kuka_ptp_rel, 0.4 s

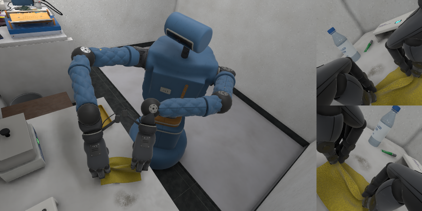R joints -53 142 66 77 107 -44 10, 730 -208 869, -1 10 -99, 90 44 4, 0, tips 16 39 124, 24 52 125, 6 51 124, -13 47 121. L joints 118 -9 -94 60 -121 79 -96, 703 -106 899, 16 -5 -99, -98 -16 -15, 0, tips 17 -38 123, 24 -51 125, 6 -48 123, -13 -48 121. Torso joints 160. Camera 987 -76 1504, -71 0 -70, -16 97 17

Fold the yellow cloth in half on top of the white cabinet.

R: PTP_REL {A1 3.31, A2 -2.54, A3 0.20, A4 3.69, A5 -3.47, A6 5.21, A7 2.52}
L: PTP_REL {A1 0.90, A2 0.65, A3 -0.54, A4 1.36, A5 -1.39, A6 -0.27, A7 1.09}
